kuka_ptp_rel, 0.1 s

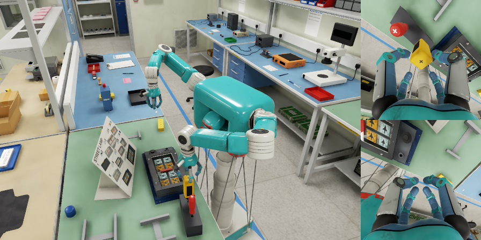R joints 116 99 -100 135 -66 84 -2, 300 -339 309, 0 0 -100, -55 -83 0, 17, tips 0 -15 123, 16 0 123, 0 15 123, -15 0 123. L joints 101 63 -91 113 -74 77 46, 411 210 247, -1 0 -100, 93 -36 -1, 60, tips 0 37 123, 37 0 123, 0 -37 123, -36 0 123. Torso joints 529. Base. Camera 871 940 1071, -43 -73 -53, -85 52 -3

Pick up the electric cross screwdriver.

L: PTP_REL {A1 -1.18, A2 -0.43, A3 -0.57, A4 0.34, A5 -1.47, A6 -1.12, A7 0.59}
L: GRIP(59.7)
